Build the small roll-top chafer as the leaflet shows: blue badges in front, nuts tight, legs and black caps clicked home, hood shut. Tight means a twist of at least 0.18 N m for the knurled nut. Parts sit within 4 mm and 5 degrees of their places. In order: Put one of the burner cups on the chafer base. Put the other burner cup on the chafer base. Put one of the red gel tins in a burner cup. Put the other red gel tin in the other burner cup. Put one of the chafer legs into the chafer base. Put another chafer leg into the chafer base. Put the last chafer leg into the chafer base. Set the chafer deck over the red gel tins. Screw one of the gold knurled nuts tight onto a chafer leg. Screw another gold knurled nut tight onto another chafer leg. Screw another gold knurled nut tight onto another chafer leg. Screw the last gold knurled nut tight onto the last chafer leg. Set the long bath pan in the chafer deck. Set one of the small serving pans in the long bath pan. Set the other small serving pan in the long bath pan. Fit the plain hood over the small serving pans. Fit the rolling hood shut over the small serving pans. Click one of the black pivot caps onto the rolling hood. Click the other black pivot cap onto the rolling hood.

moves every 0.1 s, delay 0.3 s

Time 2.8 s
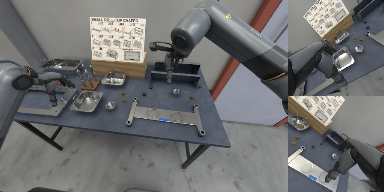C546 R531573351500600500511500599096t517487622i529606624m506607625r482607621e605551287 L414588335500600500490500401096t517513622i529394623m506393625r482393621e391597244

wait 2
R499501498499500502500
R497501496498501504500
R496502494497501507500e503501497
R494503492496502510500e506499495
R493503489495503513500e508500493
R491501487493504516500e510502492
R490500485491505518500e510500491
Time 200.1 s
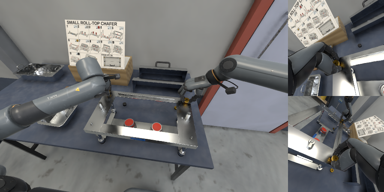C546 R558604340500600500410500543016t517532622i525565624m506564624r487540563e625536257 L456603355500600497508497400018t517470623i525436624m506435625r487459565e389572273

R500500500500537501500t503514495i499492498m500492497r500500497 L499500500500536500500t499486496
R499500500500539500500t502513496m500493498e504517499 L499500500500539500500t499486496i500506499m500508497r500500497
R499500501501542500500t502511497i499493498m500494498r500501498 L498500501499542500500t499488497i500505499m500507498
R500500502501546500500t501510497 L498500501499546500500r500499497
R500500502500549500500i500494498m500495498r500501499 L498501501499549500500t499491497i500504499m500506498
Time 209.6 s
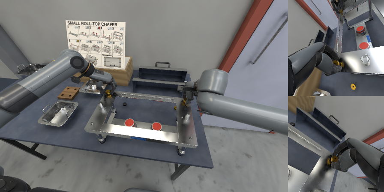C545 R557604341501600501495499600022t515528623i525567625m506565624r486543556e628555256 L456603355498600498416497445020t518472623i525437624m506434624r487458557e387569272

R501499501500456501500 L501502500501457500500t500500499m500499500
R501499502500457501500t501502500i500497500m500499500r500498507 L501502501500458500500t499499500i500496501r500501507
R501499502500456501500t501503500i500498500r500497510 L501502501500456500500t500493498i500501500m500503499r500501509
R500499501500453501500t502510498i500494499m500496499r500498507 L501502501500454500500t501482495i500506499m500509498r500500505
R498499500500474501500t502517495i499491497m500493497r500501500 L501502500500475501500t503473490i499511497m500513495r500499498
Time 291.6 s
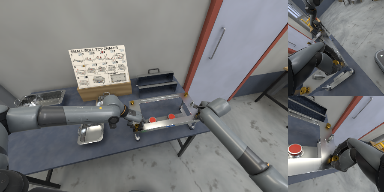C546 R593649351499600500545500589018t518531623i525565624m506565624r486543556e606609242 L494647329500600501400500494015t519468623i525438624m506434625r486458556e398569287

R501500498500460500500i500501500 L502500498500461500500e483512477
R500500498500457500500t500503499i500499500 L503500498500459500500e486533469
R499500499500457500500i500499500 L503500499500459500500m500501500
R499500500500454501500 L503500500501456500500
R500500500500451501500 L503500500501452500500
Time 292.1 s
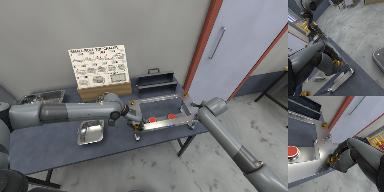C545 R594649351501600500532500595023t518528623i525568624m506567624r486543556e610606240 L494647329500600500402500480021t518471623i525436624m506431624r486458556e396575283

R501500499500451501500 L503499500501450500500m500501500
R502499499501452501500 L502499501502451500500
R501500499501451501500t499496501i500501500m500497500r500497511 L501500501502450500500t499500501i500501501m500500499r500502510
R500500500500448501500t500504500i500495499m500497499r500497510 L500500501501448501500t499494499i500501500m500505498r500502509
R498498500500462501500t501516496i499489497m500492497r500499505 L500499500501463501500t501483495i499507498m500510497r500501505
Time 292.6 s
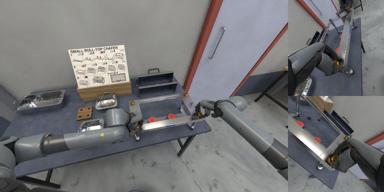C546 R594649351501600499455501589022t518529622i525567625m506567624r486543556e621592243 L494647329500600499444499417020t518470623i525436624m506431625r486458556e399594271

R498499499500505501500t503527491i499485496m500488495r500500497 L500500499500505501500t502476490i499511496m500514495r500500497e495496502
R499499498500540500500t502523491m500490496r500500497 L498501497500538501500t502481493i499508498r500500497
R498499498500550500500t503523491i499486496m500490496r500500497e501521462 L496500497500549501500t500484494i500503499m500512496r500500497
R498499499500551501500t503522492r500500497e487536466 L496500499499551500500t499486495m500513496r500500497
R499499501501551501500t504520493i499487496m500489496 L496501501499551500500t499489496i500501500m500511497
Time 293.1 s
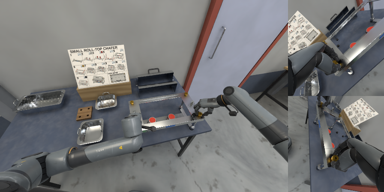C546 R594649350501600499418501557016t517532622i525566624m506564623r487540563e620588249 L494647329500600500491500400010t519464622i524443622m506432624r487460562e406604267

R499499501501551500500t504517494i499488497m500491497r500501497e476533484 L496501501499551500500t498492498i500499501m500509498r500499497
R499499501501548500500t504515495i499490497m500493497 L496501502499546500500t498493498i500498501m500507498
R500500502501545500500t503513496i499491498m500493498 L496502504499542500500t497495498i500497501
R500500502501542500500t502510497i499492498m500495498r500501499 L497502505499541500500t497498499i500496501m500505499r500499499
R500500502500542500500m500496499 L498502505499542500500t496499500m500504499
